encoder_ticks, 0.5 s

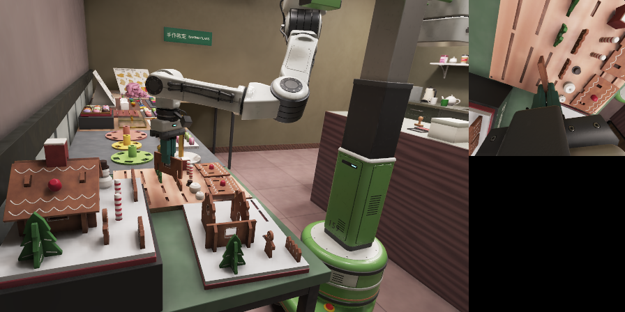R joints -61 56 86 94 -56 -96 26, 781 54 113, 0 0 -100, -83 -56 0, 7. Torso joints 596. Base. Camera 927 888 404, -38 -87 -31, -92 38 7
1357,2684,3027,3120,1408,961,2340,7,596,0,0,2048

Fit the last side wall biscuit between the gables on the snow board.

1191,2684,3016,3189,1401,914,2209,8,596,0,0,2048
